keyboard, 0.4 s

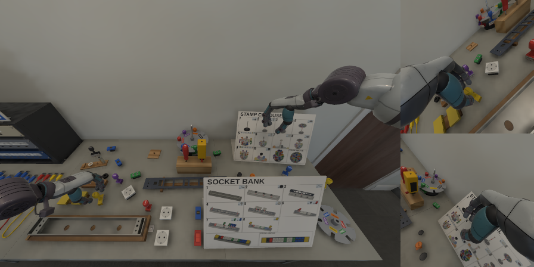R 324 374 463, -1 100 -1, -43 0 90, 35, tips 21 30 153, 34 86 155, 9 86 154. L -475 600 263, 1 100 0, -26 1 -96, 32, tips 21 -32 153, 34 -84 155, 9 -85 154. Base. Head 0 42. Camera 1458, 0 67 74, 100 0 0

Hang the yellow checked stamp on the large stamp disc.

R> x1 L> x13 thumb 0 -7 0 index 0 10 0 middle 0 7 0
